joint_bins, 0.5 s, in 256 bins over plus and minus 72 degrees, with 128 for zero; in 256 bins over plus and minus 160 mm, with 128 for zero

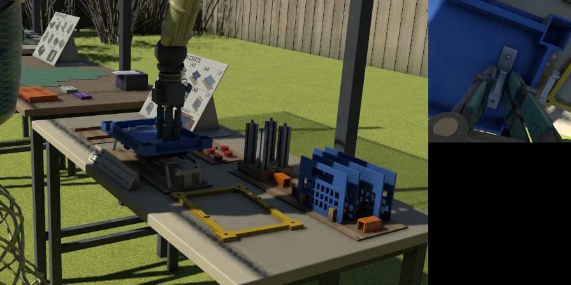R joints 122 20 31 123 -84 -36 80, 575 -100 129, 0 0 -100, 8 -100 0, 22. Torso joints 704. Base. Camera -112 -1554 562, 48 83 -27, 87 -49 5

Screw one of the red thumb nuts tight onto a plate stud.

125 131 140 111 145 113 77 90 127 128 128 128
